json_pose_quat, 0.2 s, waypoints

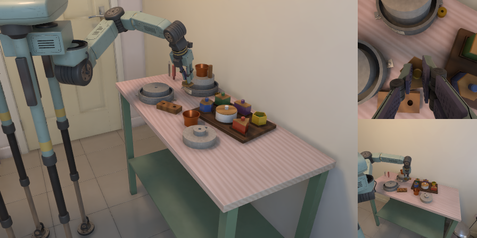R 693 98 145, 27 34 -90, 77 -63 -1, 14. Base. Camera 475 -1202 650, 12 87 -48, 99 -14 0
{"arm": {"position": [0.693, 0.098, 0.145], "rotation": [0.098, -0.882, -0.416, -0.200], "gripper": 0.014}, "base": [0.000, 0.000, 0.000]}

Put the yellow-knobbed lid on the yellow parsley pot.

{"arm": {"position": [0.737, 0.060, 0.145], "rotation": [0.085, -0.902, -0.369, -0.207], "gripper": 0.005}}
